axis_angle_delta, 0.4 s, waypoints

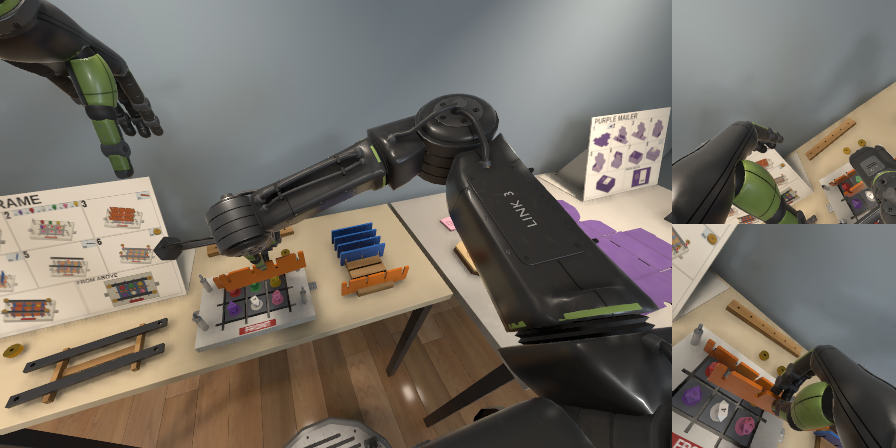R 454 36 145, -1 -5 -100, 100 0 -1, 0, tips 15 39 124, 24 54 126, 6 55 125, -10 43 56, -22 41 51. L 443 128 424, 0 0 -100, -100 0 0, 96, tips 15 12 123, 21 -106 124, 4 -106 125, -13 -107 122, -28 -104 102. Base. Camera 103 -23 550, 70 -22 -68, -29 -96 0

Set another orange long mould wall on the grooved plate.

right position: 0.2 4.2 -4.3; rotation: -0.93 -0.35 -0.08 0.2; thumb: 0.1 1.3 -0.5; index: -0.2 -0.7 -0.3; middle: -0.1 -0.5 -0.3; ring: 0.0 0.0 0.0; little: 0.0 0.0 0.0
left position: 0.0 0.0 0.0
base: 0.0 0.0 0.0
